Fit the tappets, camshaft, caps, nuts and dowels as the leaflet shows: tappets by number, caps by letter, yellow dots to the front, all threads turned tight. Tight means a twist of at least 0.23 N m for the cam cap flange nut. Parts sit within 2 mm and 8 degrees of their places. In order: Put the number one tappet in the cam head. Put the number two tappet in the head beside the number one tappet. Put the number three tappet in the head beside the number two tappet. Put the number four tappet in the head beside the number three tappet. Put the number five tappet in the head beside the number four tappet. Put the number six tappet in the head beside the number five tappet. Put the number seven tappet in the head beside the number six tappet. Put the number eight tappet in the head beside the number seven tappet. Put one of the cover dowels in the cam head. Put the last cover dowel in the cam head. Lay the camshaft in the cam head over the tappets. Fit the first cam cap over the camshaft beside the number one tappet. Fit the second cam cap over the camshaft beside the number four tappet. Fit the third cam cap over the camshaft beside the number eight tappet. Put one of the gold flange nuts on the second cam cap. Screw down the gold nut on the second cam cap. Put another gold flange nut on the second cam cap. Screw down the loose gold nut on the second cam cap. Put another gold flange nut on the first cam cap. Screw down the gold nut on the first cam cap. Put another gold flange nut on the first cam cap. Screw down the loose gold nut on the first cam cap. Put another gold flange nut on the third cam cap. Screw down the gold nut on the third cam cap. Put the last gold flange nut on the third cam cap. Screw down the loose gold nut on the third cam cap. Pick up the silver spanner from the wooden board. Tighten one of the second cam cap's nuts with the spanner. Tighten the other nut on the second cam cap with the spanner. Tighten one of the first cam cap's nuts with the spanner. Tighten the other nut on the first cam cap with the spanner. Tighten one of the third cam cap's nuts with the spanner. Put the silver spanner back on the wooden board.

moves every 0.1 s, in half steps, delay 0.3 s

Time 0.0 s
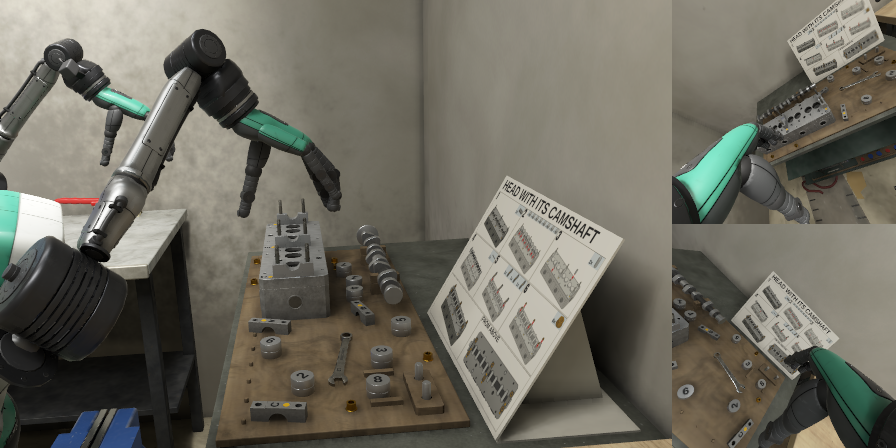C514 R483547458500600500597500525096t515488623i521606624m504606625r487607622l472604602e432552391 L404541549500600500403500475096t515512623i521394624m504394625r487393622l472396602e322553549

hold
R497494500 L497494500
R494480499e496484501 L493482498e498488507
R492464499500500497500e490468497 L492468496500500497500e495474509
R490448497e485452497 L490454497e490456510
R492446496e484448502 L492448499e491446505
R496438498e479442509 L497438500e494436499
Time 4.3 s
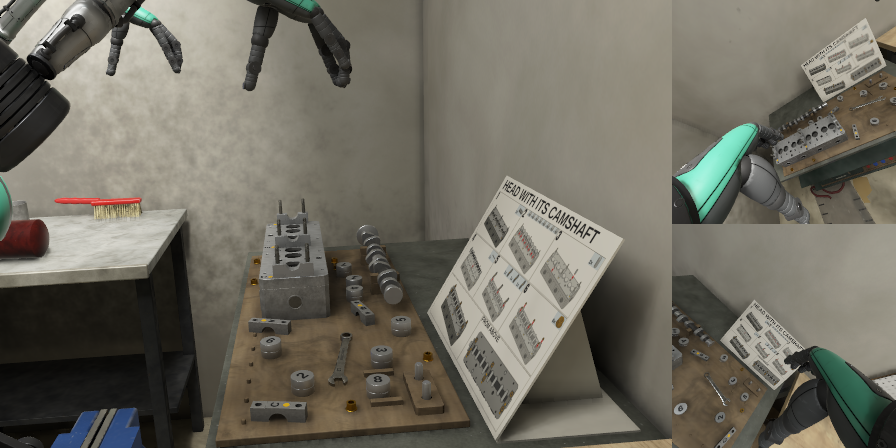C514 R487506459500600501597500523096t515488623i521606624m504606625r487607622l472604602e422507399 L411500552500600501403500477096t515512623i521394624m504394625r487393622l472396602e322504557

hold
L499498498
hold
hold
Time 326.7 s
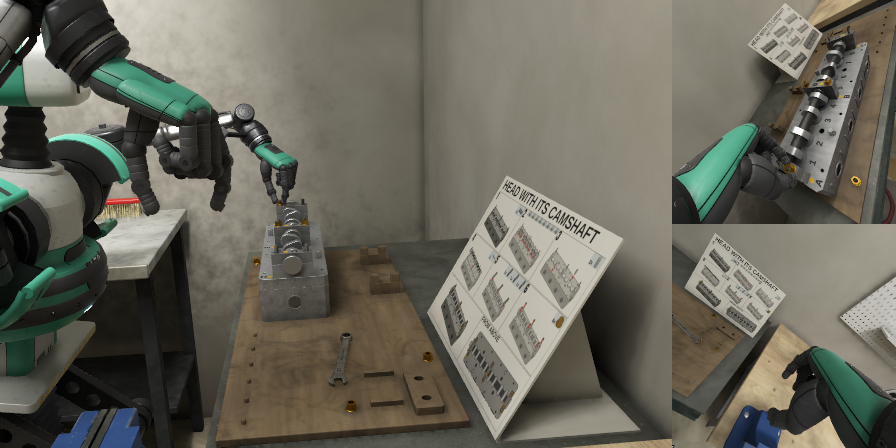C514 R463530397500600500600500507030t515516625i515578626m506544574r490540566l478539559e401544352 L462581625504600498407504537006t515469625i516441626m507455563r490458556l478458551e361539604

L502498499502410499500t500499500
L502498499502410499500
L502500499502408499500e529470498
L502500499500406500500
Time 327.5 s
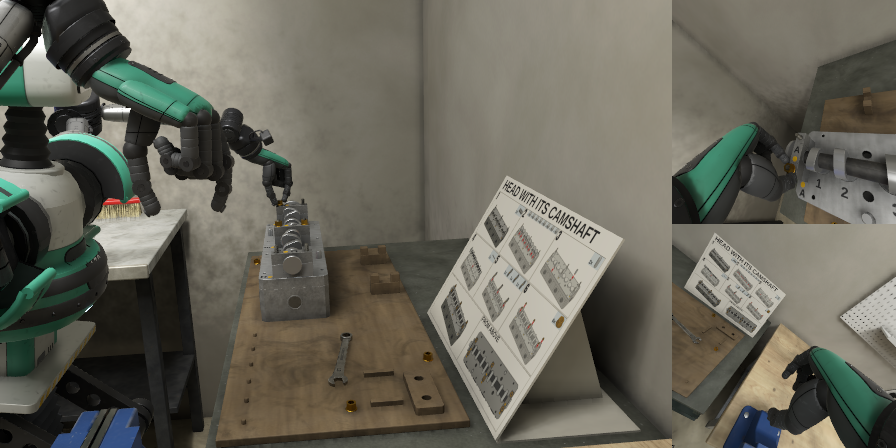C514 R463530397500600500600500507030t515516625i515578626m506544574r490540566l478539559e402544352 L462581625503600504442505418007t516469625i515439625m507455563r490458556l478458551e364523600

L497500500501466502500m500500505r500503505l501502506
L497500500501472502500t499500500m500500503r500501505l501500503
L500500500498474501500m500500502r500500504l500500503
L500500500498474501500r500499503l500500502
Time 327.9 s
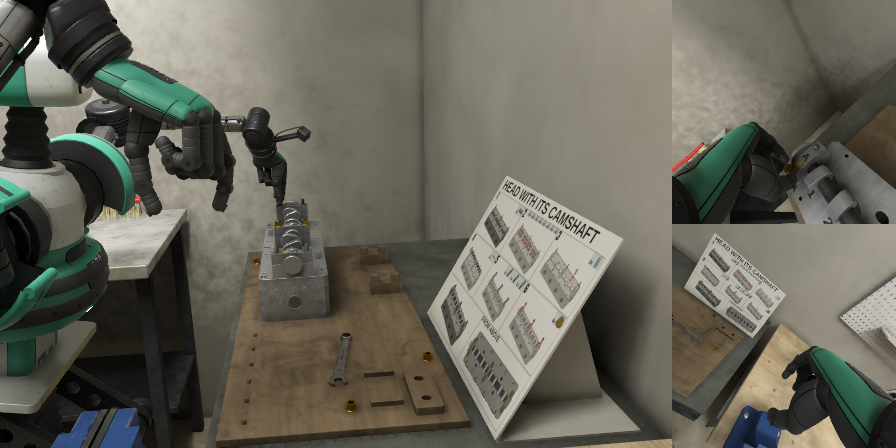C514 R464530397500600500600500507030t515516625i515578626m506544574r490540566l478539559e402544352 L463581625501600506496506400008t516469625i516437625m507456568r490459560l478460554e375532605

L497502502498474501500m500500502r500500502e526542508
L494502505501472502500m499500502r500500502e520480497
L497500502501474502500m499500502l500500501e521438488
L500496497500466500500m500500502e532416480
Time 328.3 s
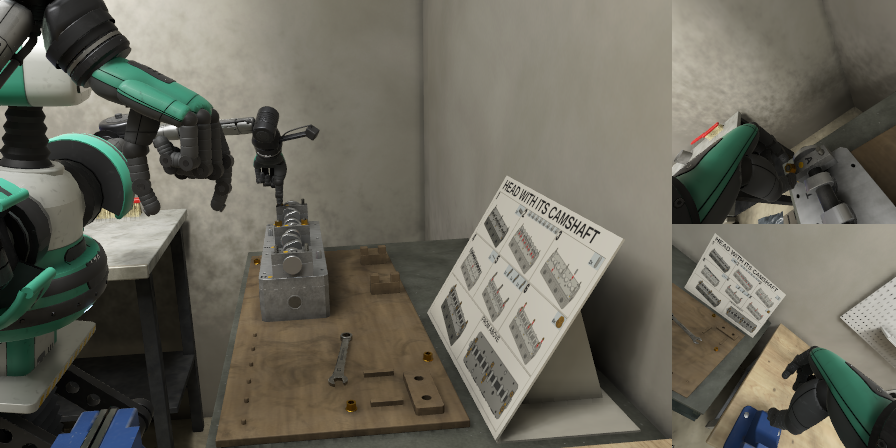C514 R463530397500600500600500507030t515516625i515578626m506544574r490540566l478539559e401544352 L462581625500600505513505401008t515469625i516437625m507456570r490459564l478460558e381541607

L502498499500444500500m500500502e557404466
L501498502500424500500m500500502l501501501e582398452
L504498499500430500500e577422453
L503496498500460500500t501498499
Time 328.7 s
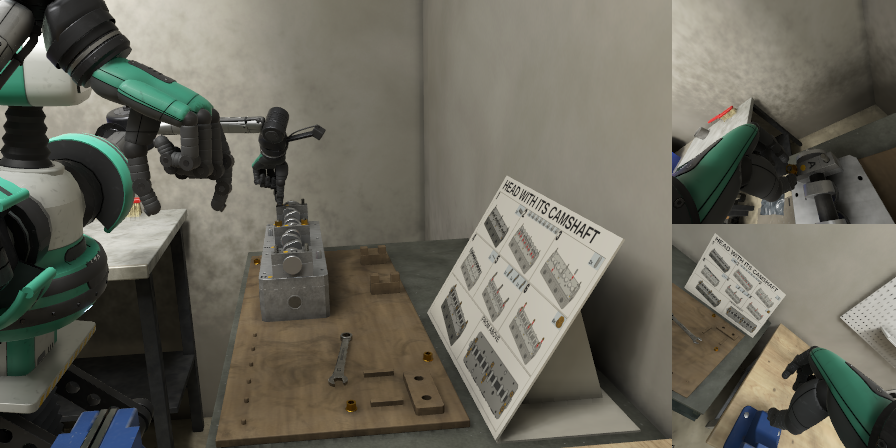C514 R463530397500600500600500507030t515516625i515578626m506544574r490540566l478539559e401544352 L462581626498600505535505407009t515470625i516437625m506456572r490459566l478460559e388526603

hold
L496500501
Lt500501500
hold
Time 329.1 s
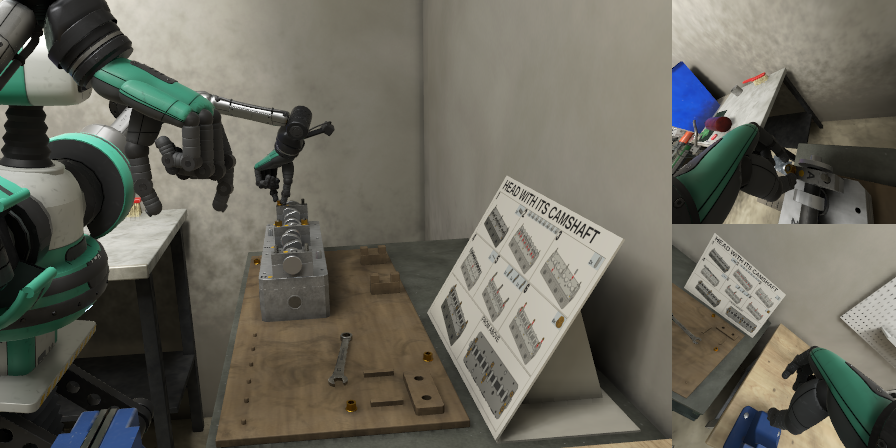C514 R464530397500600500600500507030t515516625i515578626m506544574r490540566l478539559e401544352 L462581625496600505568506427007t515469624i516437625m506457574r490460566l479461560e399516597

Lt500502500i500501500
L502502499t500501500i500504500e502494496
L502504499499500498500e504490492
L502504499i500504500e504488492
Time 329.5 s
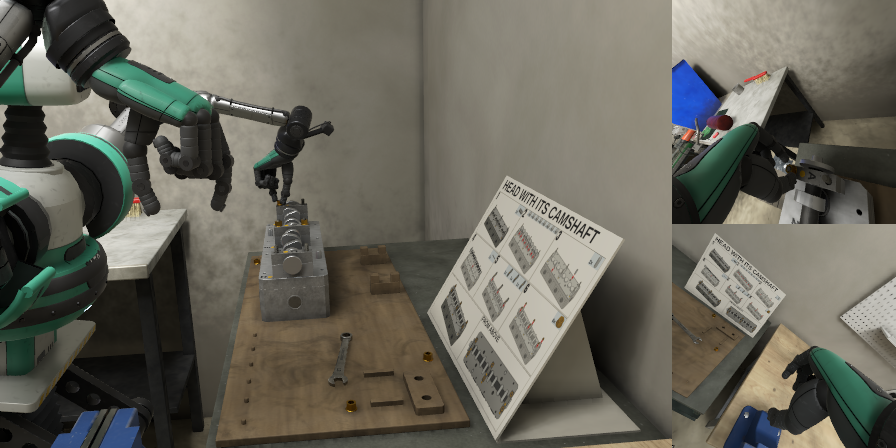C514 R463530397500600500600500507030t515516625i515578626m506544574r490540566l478539559e401544352 L462581625496600504568506427008t515470624i516437625m506457574r490460566l479461560e398516597

L502502499499506498500i501504500e499488493
L500500500500546500500i500501500e460490503
L498500501500592500500t500495499i500505498m500500499r500500499l500500499
L497496500500618500500t500491498i501508497m500500497r500500497l500500497e384510520
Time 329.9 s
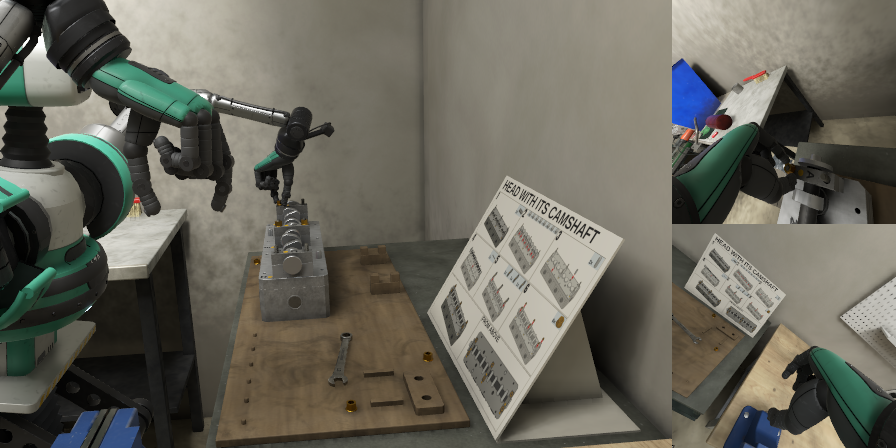C514 R463530397500600500600500507030t515516625i515578626m506544574r490540566l478539559e401544352 L462582625497600504568505427007t515471624i516441626m506456574r490460566l479461560e399514595

L499498498502622499500t501488497i502511496e380504505
L502498499502624499500i502511496m500500497r500500497l501500497
L502498499502624499500i502511496m500500497r500500497e390496479
L499498498502614499500i502512496m500500497l501499498
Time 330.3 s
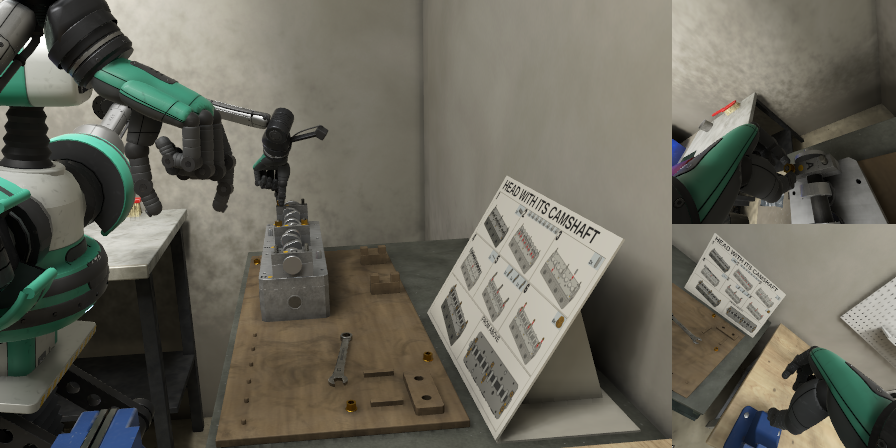C514 R463530397500600500600500507030t515516625i515578626m506544574r490540566l478539559e401544352 L462582625499600504512505401003t516468624i516443625m506456572r490460564l479461558e379515598

L499498498502600499500m500500497r500500497l500500498e429518490
L500498500499590498500m500500497l500500498
L500498500499586498500m500500497r500500497l500500498e461554512
L500498500499586498500e471584525
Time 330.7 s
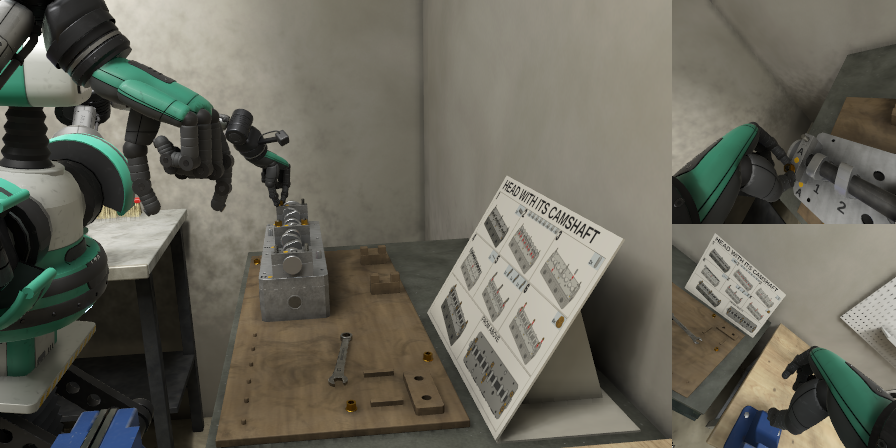C514 R463530397500600500600500507030t515516625i515578626m506544574r490540566l478539559e402544352 L462582625503600504436505424002t515466623i516442625m506456569r490460561l479460555e361516595

L500498500500586500500m500500497r499499498l500499498
L500498500500592500500
L499500498502598499500
L500500497502606499500m500499499r500499499l500499499
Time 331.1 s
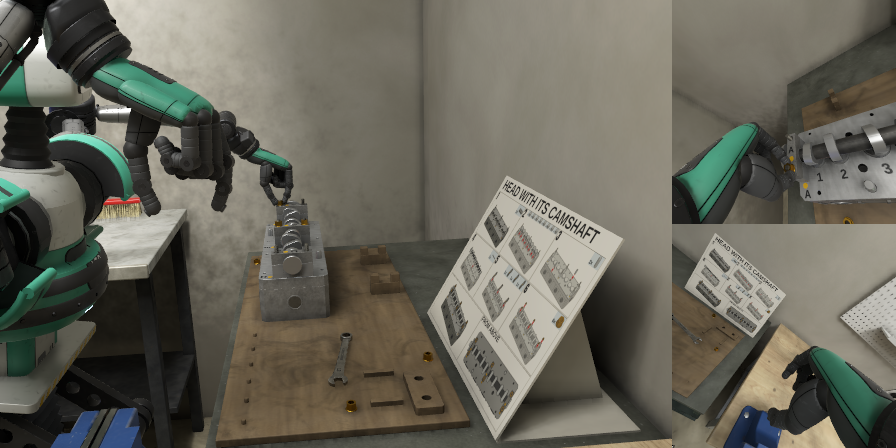C514 R463530397500600500600500507030t515516625i515578626m506544574r490540566l478539559e402544352 L463582625505600501404505474002t515466623i516443625m506456565r491460558l479460552e355530600

L500498500500616500500
L500498500500624500500
L500500500500628500500r500498499
L500500500500606500500
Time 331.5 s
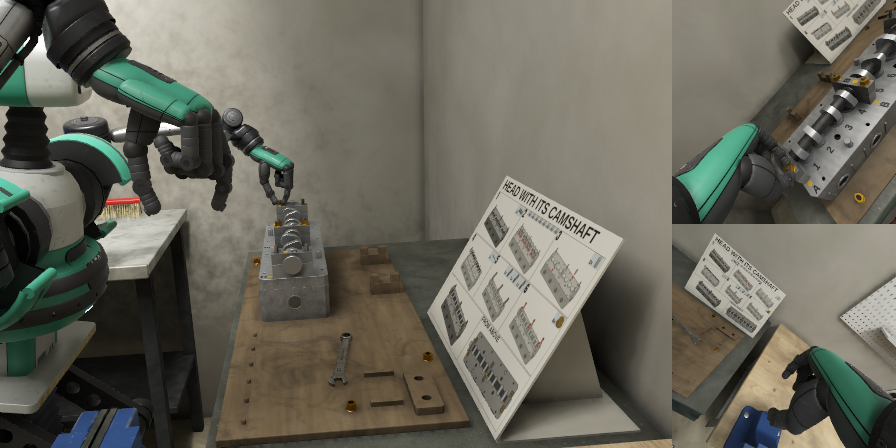C514 R463530397500600500600500507030t515516625i515578626m506544574r490540566l478539559e402544352 L463582625505600498409505541002t515467624i516443625m506455563r490459557l478459551e367543606

L499500498500558500500
L497498500501518502500
hold
Lt500493498i501506498
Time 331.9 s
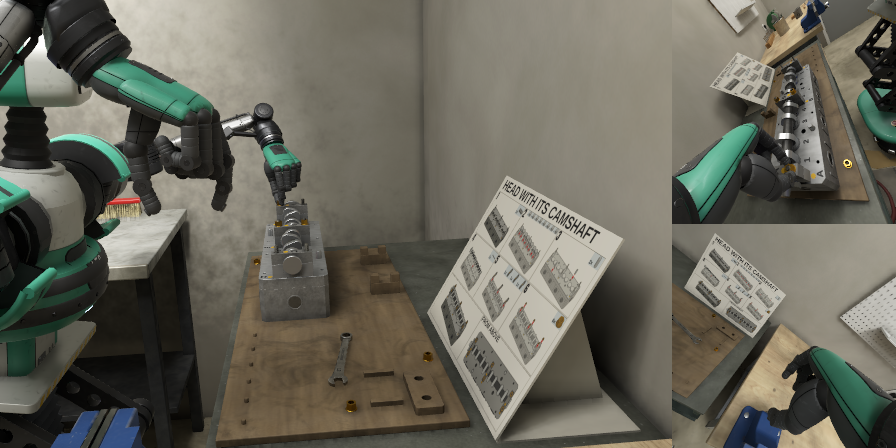C514 R464530397500600500600500507030t515516625i515578626m506544574r490540566l478539559e402544352 L463582625503600494467507594003t516468624i516444625m506455563r490457556l478459551e390551607

L498498501501478502500t500496499i500503499
L498496501501430502500t500499500i500501500
L498496501501392502500t500501500i500499500e367450495
L496494498500374500500t500502500
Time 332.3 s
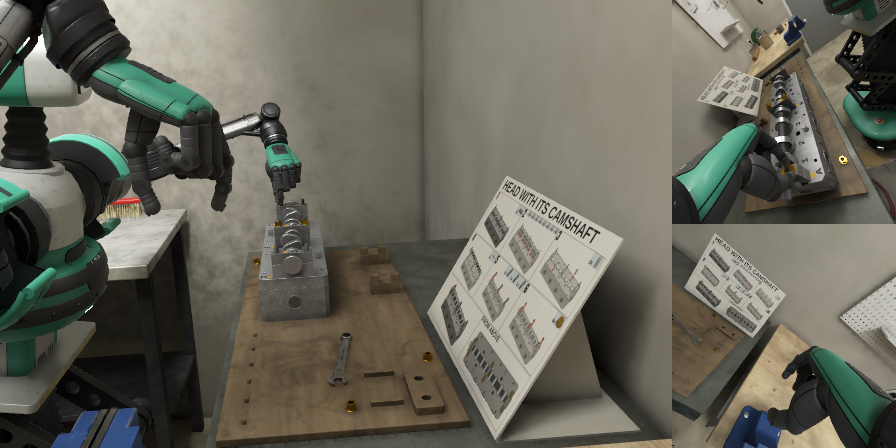C514 R463530397500600500600500507030t515516625i515578626m506544574r490540566l478539559e402544352 L463582625502600495467506594003t516468624i516444625m506455563r490457556l478459551e389551607

L496496498499376498500i500499499
L497498500499384498500t501501500
L500500503500394497500t501500500e433442466
L500498503502402496500t500498500
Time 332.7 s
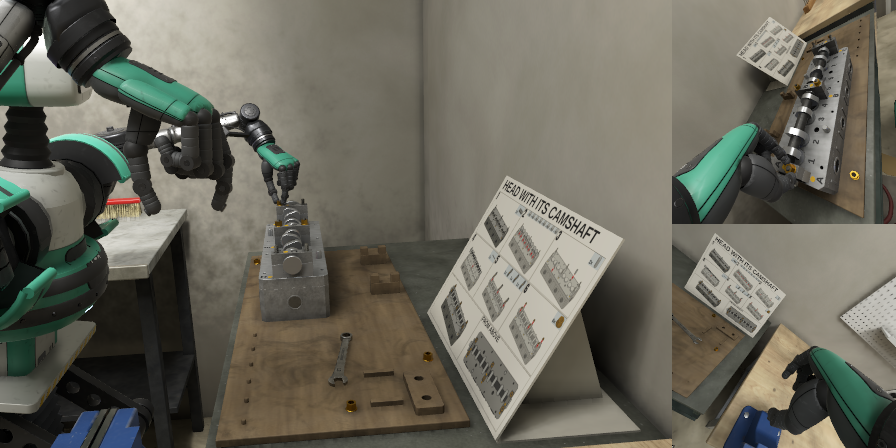C514 R463530397500600500600500507030t515516625i515578626m506544574r490540566l478539559e402544352 L463581625504600498412504548007t515470624i516441626m506455563r490457556l478459551e364540605

L500498500502408499500t500498500i500501500
L502498499502410499500i500502500
L502500499502410499500e518458491
L502500499502408499500
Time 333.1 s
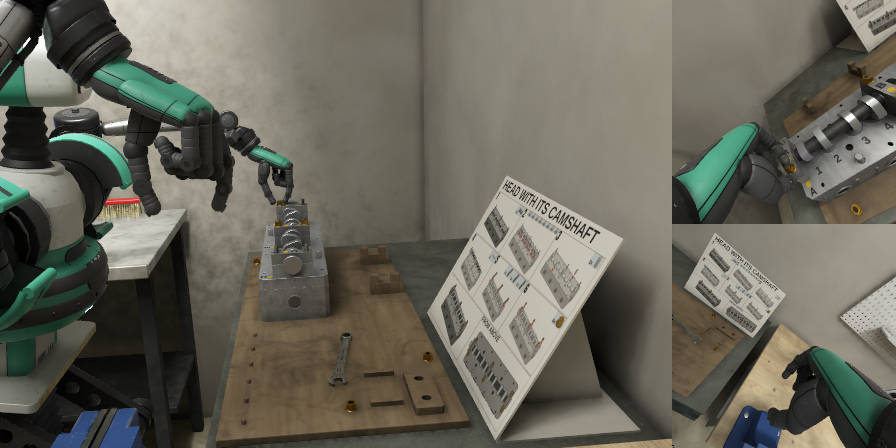C514 R463530397500600500600500507030t515516625i515578626m506544574r490540566l478539559e402544352 L462581625505600501403505478006t516469624i516440625m506455563r490457556l478459551e355528599

L502500499500400500500e552506521
L500500500500388500500
L500500500500392500500i500502499
L500500500501422502500
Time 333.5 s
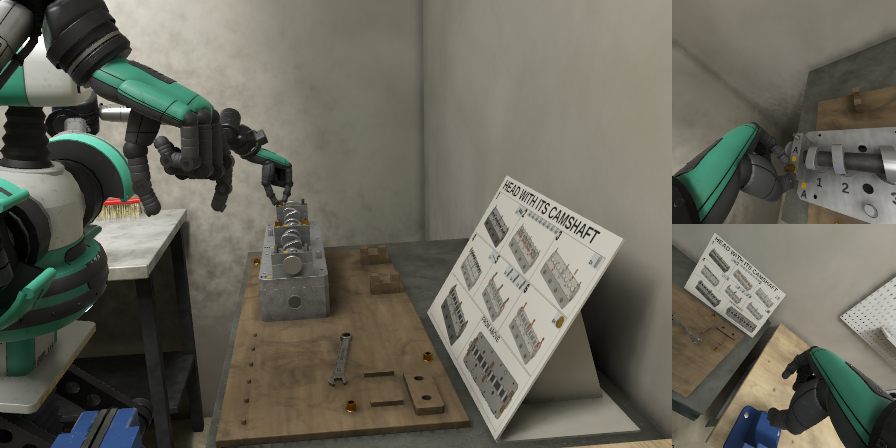C514 R463530397500600500600500507030t515516625i515578626m506544574r490540566l478539559e401544352 L463581625504600504434505425005t516468624i516441625m506455563r490457556l478459551e361522599

L497500500501452502500
L497500500501468502500
L497500500500470503500i500502500
L499500498498470501500
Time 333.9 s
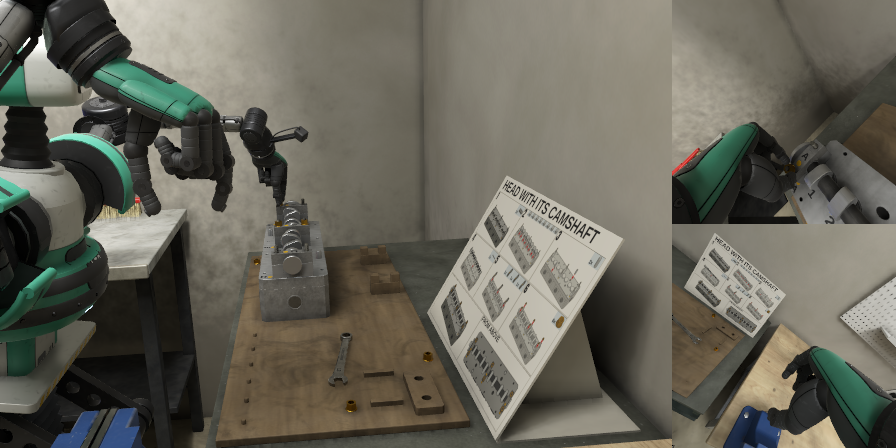C514 R464530397500600500600500507030t515516625i515578626m506544574r490540566l478539559e402544352 L463581625501600505495505400005t516468624i516441625m506455563r490457556l478459551e375531605

L496502501498470501500e532540508
L497502502500470500500e525478496
L498500501501468502500e527438486
L500496500501452502500i500501500e548408473
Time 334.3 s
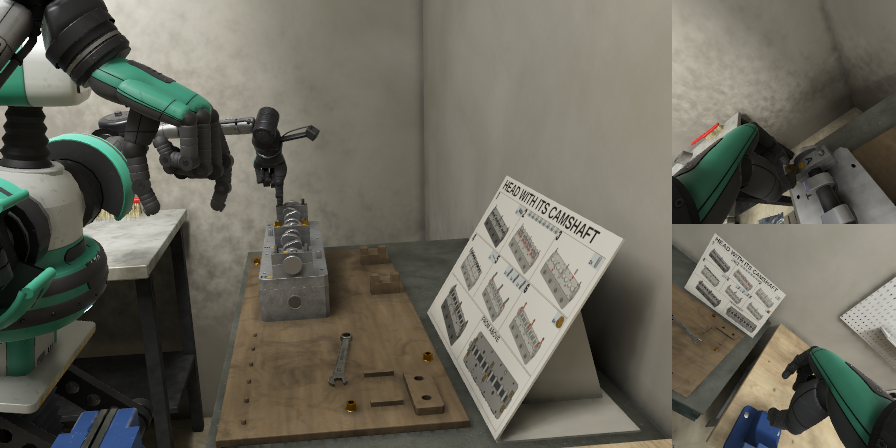C514 R463530397500600500600500507030t515516625i515578626m506544574r490540566l478539559e401544352 L462581625500600505513505401005t516468624i516441625m506455563r490457556l478459551e381540607

L500498500500432500500i500499500e571396458
L502498499500422500500t500498499e584402448
L502498499500444500500
Le526478482
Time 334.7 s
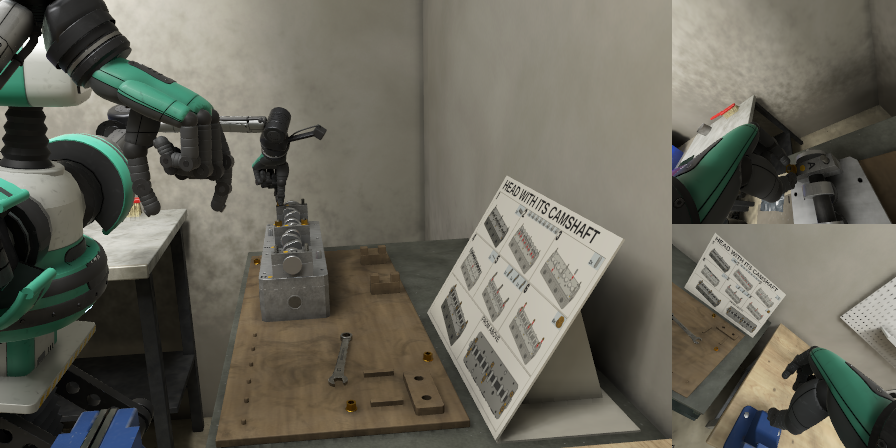C514 R463530397500600500600500507030t515516625i515578626m506544574r490540566l478539559e402544352 L462581626498600505541506409006t516470624i516443625m506455563r490457556l478459551e390523602

L498498501t500498500
hold
Lt500501500m500502511r500503510l501502508
L500502500t499502500i500503500l501502509
